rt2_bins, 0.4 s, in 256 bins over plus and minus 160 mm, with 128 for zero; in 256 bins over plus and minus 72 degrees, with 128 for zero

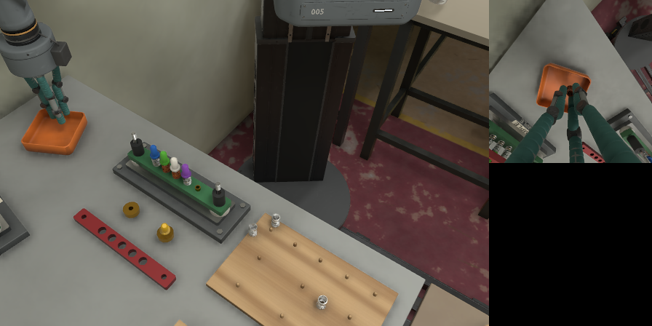R 222 -578 55, 1 1 -100, -79 61 0, 16. Base. Camera 940 -192 737, -64 2 -77, 3 100 0

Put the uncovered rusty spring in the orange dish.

0 128 128 109 128 128 128 232 128 128 128
